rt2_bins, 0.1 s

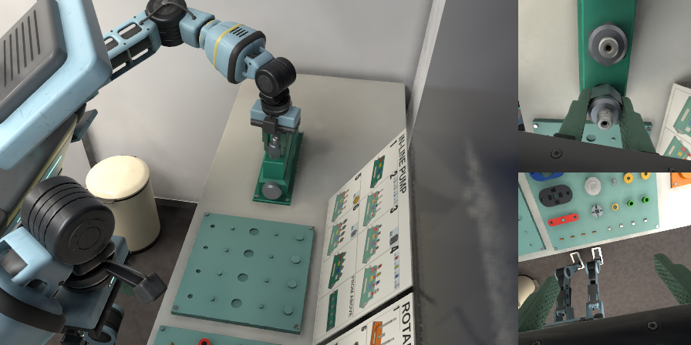R 423 -280 378, 0 0 -100, 0 -100 0, 110. L 544 385 132, 1 1 -100, 98 -20 1, 33. Base. Camera 675 -589 982, -13 71 -69, 99 17 -1

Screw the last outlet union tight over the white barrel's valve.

0 128 128 128 128 128 128 0 128 128 128 128 129 86 254 128 128 128
